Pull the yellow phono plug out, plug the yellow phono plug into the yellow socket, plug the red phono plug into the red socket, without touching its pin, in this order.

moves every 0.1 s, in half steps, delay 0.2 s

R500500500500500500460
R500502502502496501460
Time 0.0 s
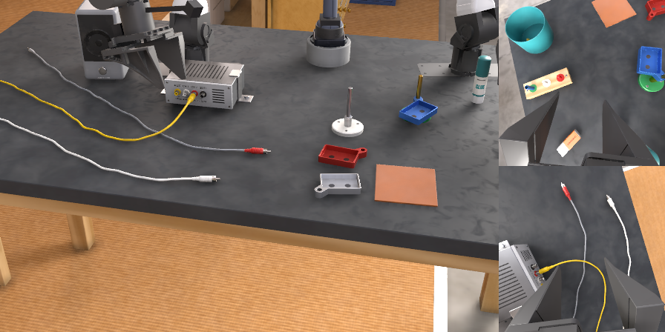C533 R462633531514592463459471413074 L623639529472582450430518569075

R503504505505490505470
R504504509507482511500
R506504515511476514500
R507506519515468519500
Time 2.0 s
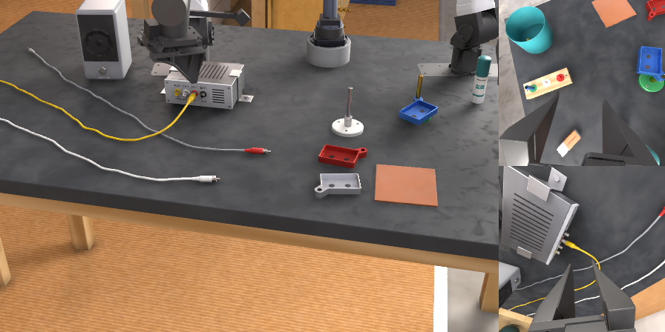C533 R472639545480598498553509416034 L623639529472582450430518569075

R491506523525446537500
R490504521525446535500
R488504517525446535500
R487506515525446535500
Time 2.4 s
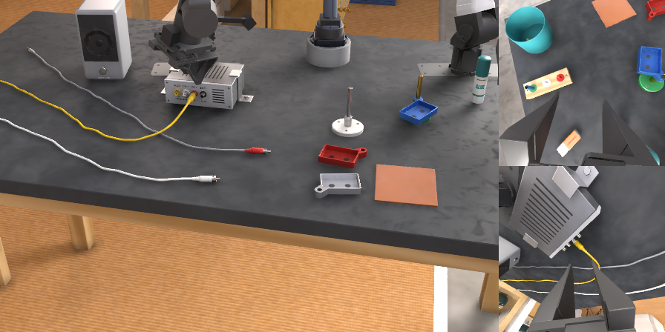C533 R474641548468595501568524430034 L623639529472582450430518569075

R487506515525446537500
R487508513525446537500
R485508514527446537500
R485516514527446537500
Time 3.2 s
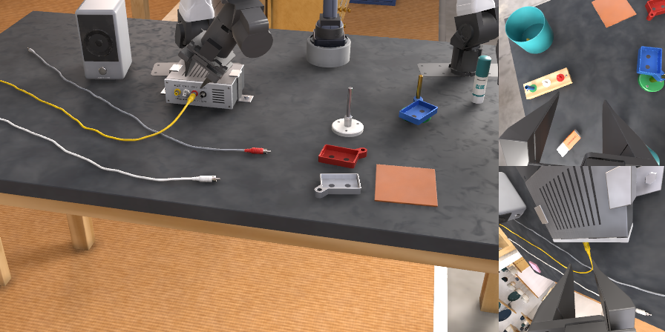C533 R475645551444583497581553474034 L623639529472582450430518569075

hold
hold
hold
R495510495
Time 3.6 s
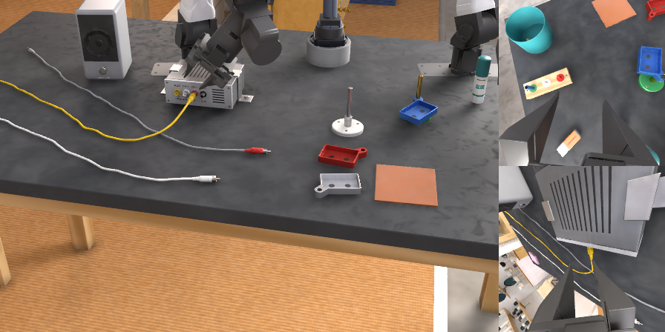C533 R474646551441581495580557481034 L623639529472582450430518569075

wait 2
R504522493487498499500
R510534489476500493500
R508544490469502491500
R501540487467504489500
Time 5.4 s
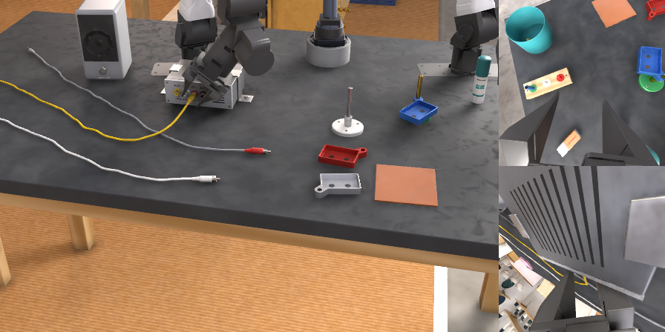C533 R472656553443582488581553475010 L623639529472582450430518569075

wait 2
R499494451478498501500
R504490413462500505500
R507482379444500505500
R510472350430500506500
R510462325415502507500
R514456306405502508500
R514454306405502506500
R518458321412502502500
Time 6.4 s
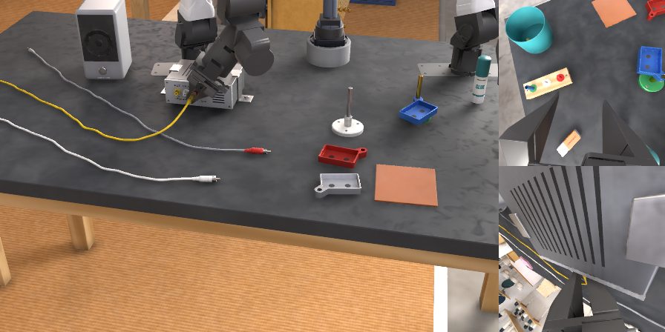C533 R471655551442580486580554474010 L623639529472582450430518569075

R513480415458502497500
R499504506502500500500
R494516553527498500500
R491520574537498500500
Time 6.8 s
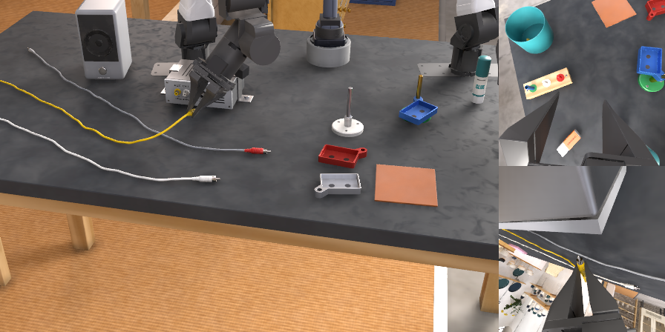C533 R474652532442571460580542457010 L623639529472582450430518569075

R490520572537498500500
hold
hold
R495510532
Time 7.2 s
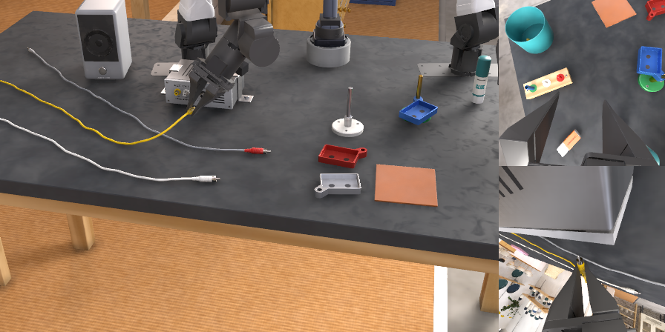C533 R473653537442575467581546462010 L623639529472582450430518569075

hold
R492508527514500499500
R470506540526496498500
R447506555541494499500
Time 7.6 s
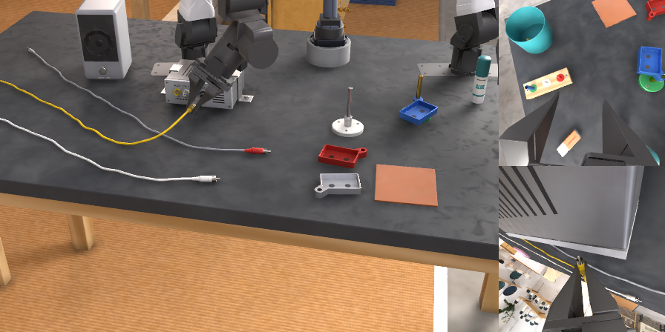C533 R473653539442576470581547464010 L623639529472582450430518569075

R428514570553498500500
R428518577555500499500
R448510568
R474504557528496498500
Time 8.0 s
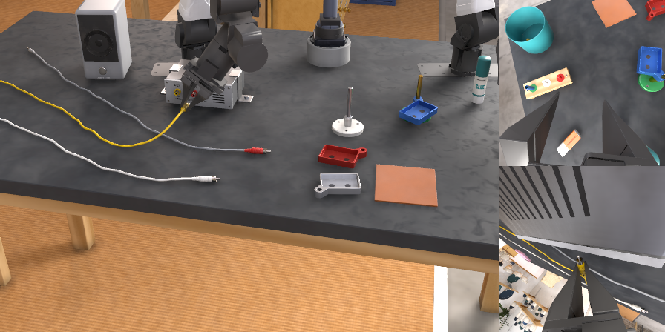C533 R465655544442579482580551469010 L623639529472582450430518569075

R496502546516496496500
R511502538
R513498528503498495500
hold
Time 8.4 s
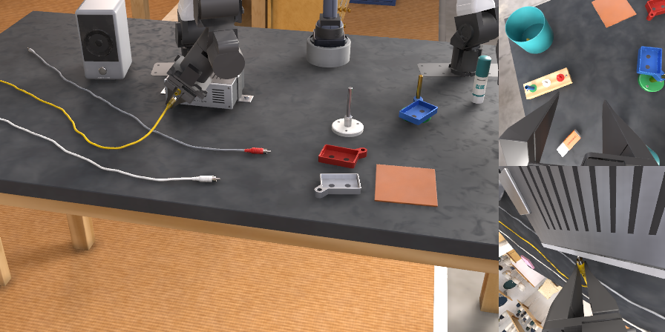C533 R462656549442581489580554475010 L623639529472582450430518569075

hold
hold
hold
hold
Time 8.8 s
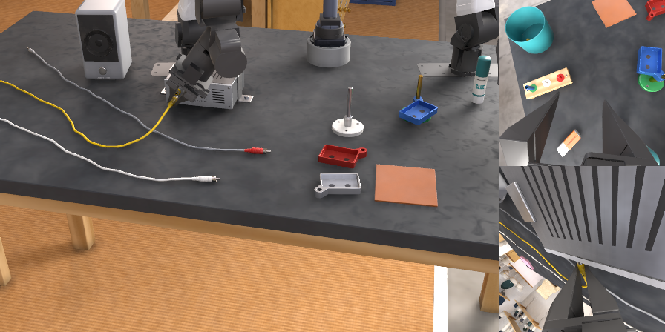C533 R463655550443581488581554475010 L623639529472582450430518569075

hold
R492496508496500501500
R482494502493500504500
R485494506
R492494510
R495494514497498503500
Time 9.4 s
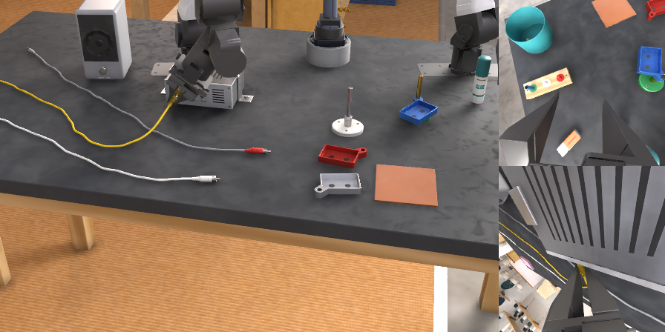C533 R462655551442581488581554475010 L623639529472582450430518569075

R498496517499500502500
R500498518500500502500
R502500524504500499500
R502500534506500499500
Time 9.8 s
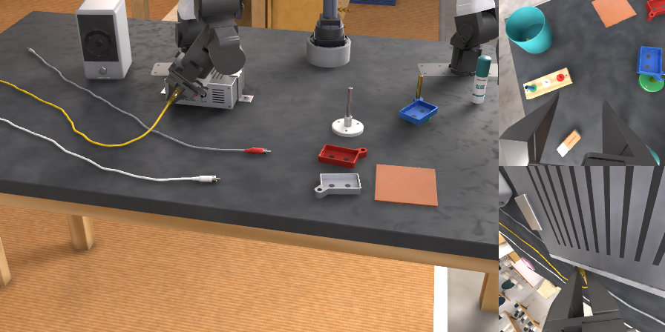C533 R462655552443581488581554475010 L623639529472582450430518569075

R504500542510502498500
R504502542
R503502538512502497500
hold
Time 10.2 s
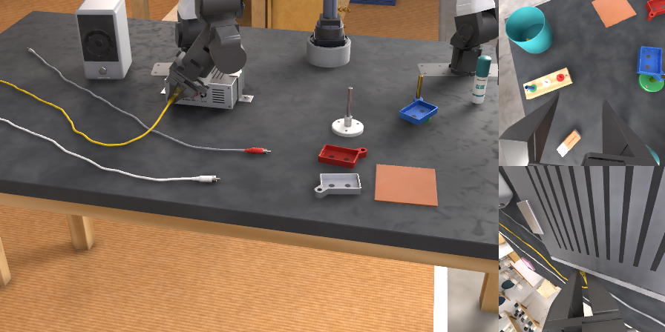C533 R463655553443581487581553475010 L623639529472582450430518569075

R500500537
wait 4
R503500573528502498500
R503498610544504496500
R501492644561506496500
R496484676577508496500
R493470705592512497500
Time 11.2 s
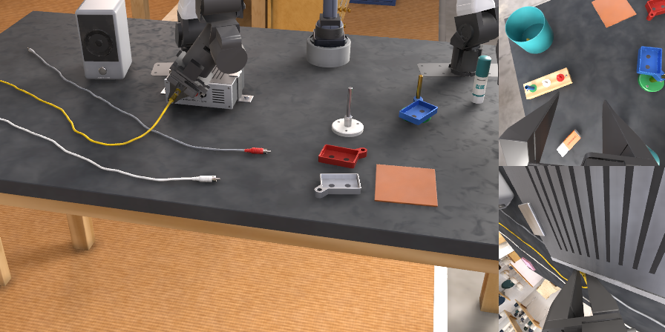C533 R464656554444582488582552477010 L623639529472582450430518569075

R491456732606514496500
R487446752616516497500
R485438762625516498500
R484434754
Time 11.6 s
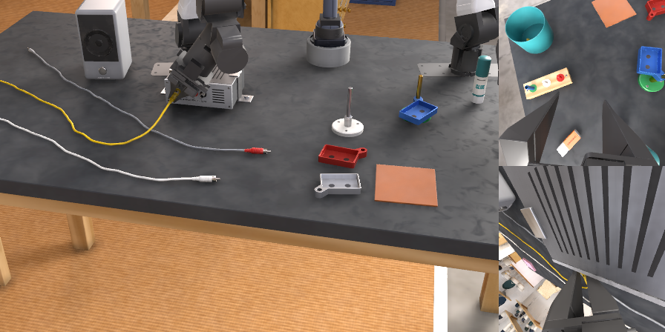C533 R464657557445583490583552478010 L623639529472582450430518569075

R482434749
R481446718605512500500
R481460683590510499500
R484472650574506499500
R487482618558504501500
R490490591541502501500
R493496557525500500500
R493496522509500502500
R492496492495498503500
R493494469482498504500
R495494452474498504500
R496494449472498504500
hold
hold
R497494453474498504514
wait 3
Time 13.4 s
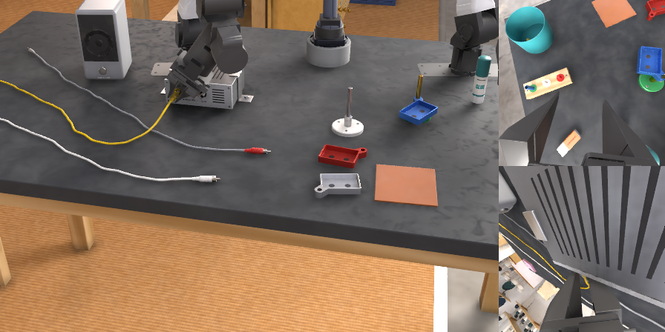C533 R462655552442580486580553473024 L623639529472582450430518569075

hold
hold
hold
hold
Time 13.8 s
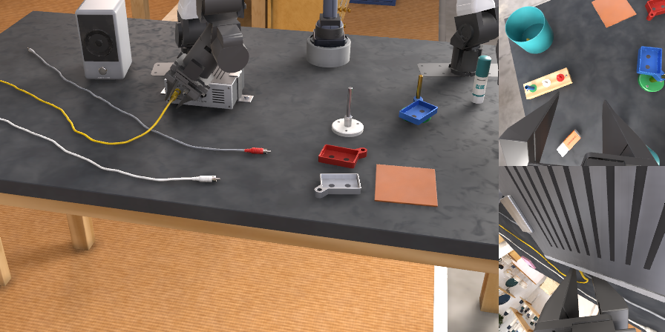C533 R462656550442579483580552471024 L623639529472582450430518569075

R511472485486512495500
R527452483481526488504
R544438475477540481500
R558434468473550473500
R568450468477554471500
R573470469483556469500
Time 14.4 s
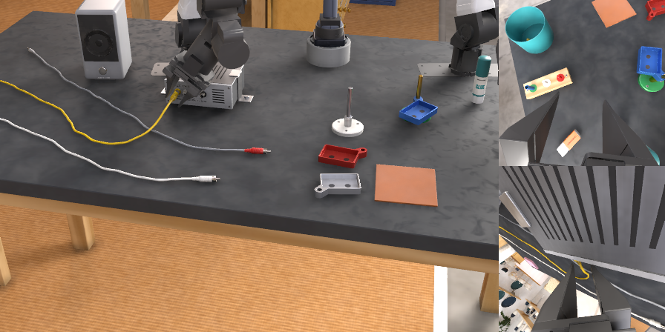C533 R466649545444581481578544456028 L623639529472582450430518569075

R577488468489556470500
R579498461491558469500
R582498456489558470500
R583494450487558470500
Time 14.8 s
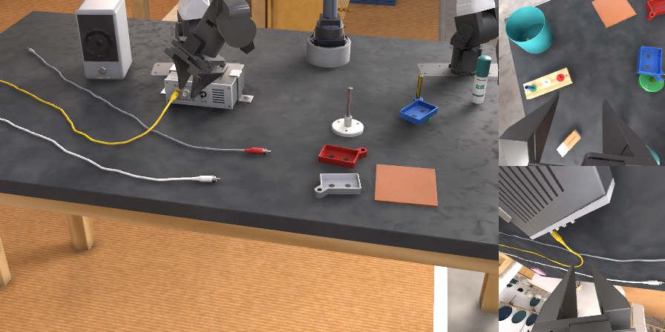C533 R474645539450585483572529437028 L623639529472582450430518569075

R582492448485558471500
R580492448484558469500
R580494446486558468500
R582496446486558468500
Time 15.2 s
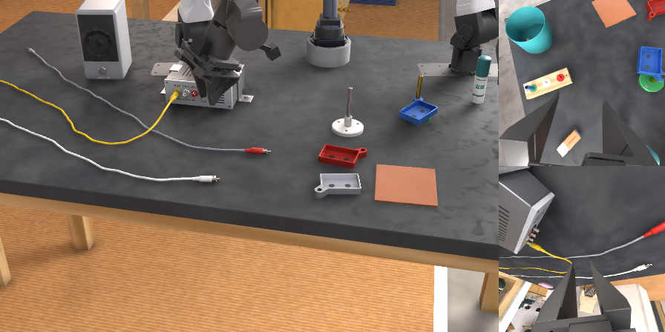C533 R486644528459590485555511418028 L623639529472582450430518569075

R583498444486558468500
R585504443487558470500
R582512446487558470500
R575522450485558471500
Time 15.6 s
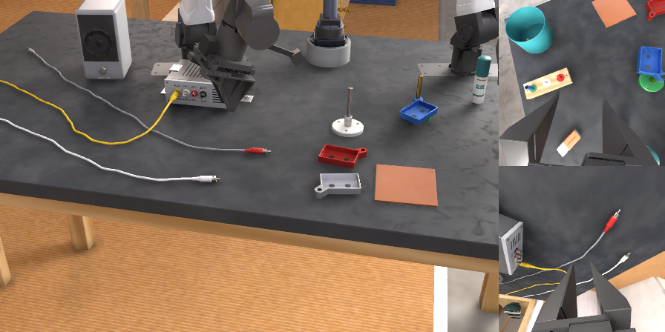C533 R496642518469594485535496406028 L623639529472582450430518569075

R562534465487554470500
R550538476485548473500
R539536483486536477500
hold
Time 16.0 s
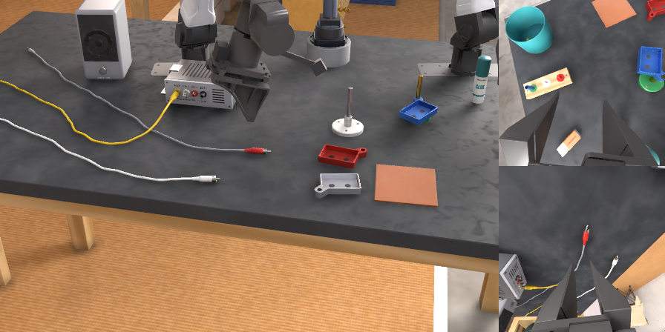C533 R503644513475596485514488402028 L623639529472582450430518569075

hold
hold
hold
hold
